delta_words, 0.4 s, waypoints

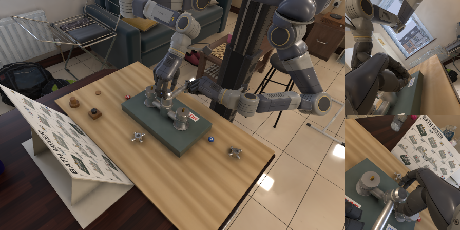R 22 540 626, -1 100 -1, -59 -1 -81, 42, tips 15 19 124, 24 75 126, 7 75 126, -10 40 66, -21 40 59. L 126 588 696, -60 70 39, 59 71 -39, 0, tips 16 -42 124, 24 -52 125, 6 -50 125, -10 -41 61, -22 -40 55. Base. Camera 713, 5 73 68, 100 -7 0

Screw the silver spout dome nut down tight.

R up 1 away 1 ccw 29 open 1t500500501i500500500m500500500l500500500 L right 0 open 1t500496499i499502500m500502499r500501500l500500500 B500500500
